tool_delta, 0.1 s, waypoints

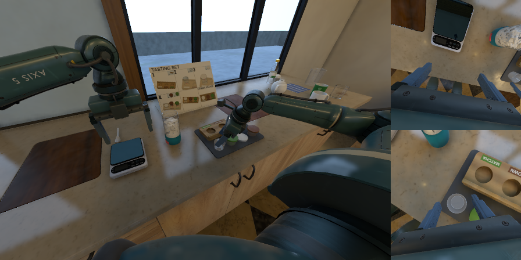R 109 377 425, -39 91 15, 34 -1 94, 72. L -198 250 304, 0 100 0, 87 0 49, 110. Base. Camera 445, 0 62 79, 100 0 0

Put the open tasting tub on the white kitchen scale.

R497500508499499499500 L500500500 B500500500
